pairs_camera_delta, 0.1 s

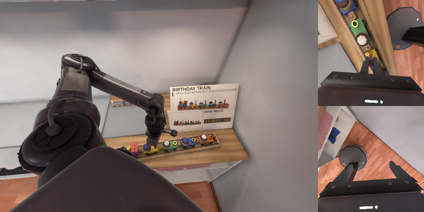R 409 423 221, 0 67 74, 74 50 -45, 110. L -17 199 657, 0 67 74, -34 70 -63, 11. Base. Head 42 48. Camera 720, 0 -67 -74

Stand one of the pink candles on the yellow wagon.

R: position x=+0 y=+0 z=+0 | L: position x=+0 y=-1 z=+1 rotation rx=+0.0 ry=+0.1 rz=-0.1 grip=-4 | base forward=+0 left=+0 turn_left=+0.0
